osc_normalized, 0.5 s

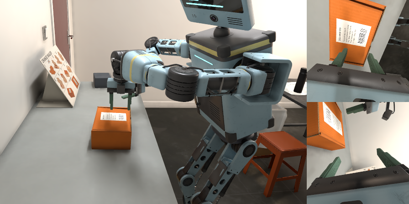R 459 -182 174, 92 40 -7, 7 3 100, 110. L 513 23 156, 0 0 -100, -98 18 0, 62. Base. Camera 689 964 594, -30 -87 -39, -95 29 8

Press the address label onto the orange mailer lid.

[0.000, 0.000, 0.000, 0.000, 0.000, 0.000, -1.00, 0.067, 0.270, 0.284, -0.008, 0.009, 0.000, -1.00, 0.000, 0.000, 0.000]
